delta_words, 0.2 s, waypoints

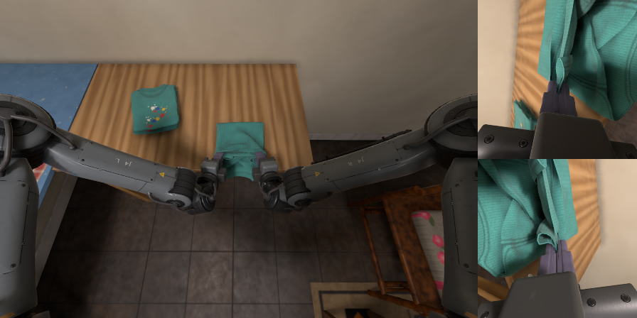R 74 607 283, -17 50 85, 0 -86 50, 4. L -70 607 280, 18 49 85, 0 87 -50, 4. Base. Head 0 66. Camera 685, 0 91 41, 100 0 0

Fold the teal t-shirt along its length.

R down 15 near 10 tipaway 0 close 4 L down 15 near 10 tipaway 0 close 4 B500500500 E497500
